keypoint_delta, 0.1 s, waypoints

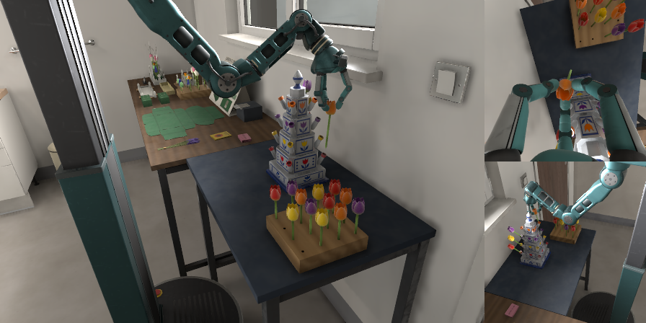R 240 300 904, 7 98 -19, -94 13 33, 24, tips 0 -20 152, 18 10 152, -17 10 152. Base. Camera 608, -3 46 89, 100 7 0

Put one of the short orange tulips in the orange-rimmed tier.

R507483528485501500511497489t500502499i498498499m503498499 B501500500
